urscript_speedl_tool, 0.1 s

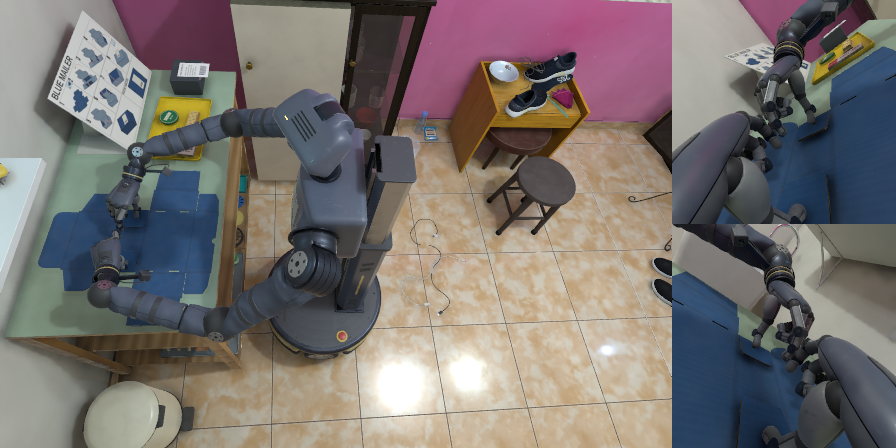R -567 1148 592, -13 87 -48, -21 -50 -84, 44, tips 13 5 117, 15 86 118, 6 44 74, -10 40 66, -22 39 59. L -565 1148 502, -15 87 47, 26 49 -83, 46, tips 14 -3 117, 15 -85 118, 6 -44 74, -10 -40 66, -21 -39 59. Base. Camera 1184, 7 88 47, 100 -8 0

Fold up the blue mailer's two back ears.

speedl(in_tool([0.000, 0.000, 0.000, 0.00, 0.00, 0.00]), a=5) # right
rq_move(141) # right
set_thumb([0.005, 0.009, -0.001]) # right
set_index([0.000, 0.000, 0.000]) # right
set_middle([0.000, 0.000, 0.000]) # right
set_ring([0.000, 0.000, 0.000]) # right
set_little([0.000, 0.000, 0.000]) # right
speedl(in_tool([0.000, 0.000, 0.000, 0.00, 0.00, 0.00]), a=5) # left
rq_move(142) # left
set_thumb([0.007, -0.013, -0.005]) # left
set_index([0.000, 0.000, 0.000]) # left
set_middle([0.000, 0.000, 0.000]) # left
set_ring([0.000, 0.000, 0.000]) # left
set_little([0.000, 0.000, 0.000]) # left
set_base([0.000, 0.000, 0.00])
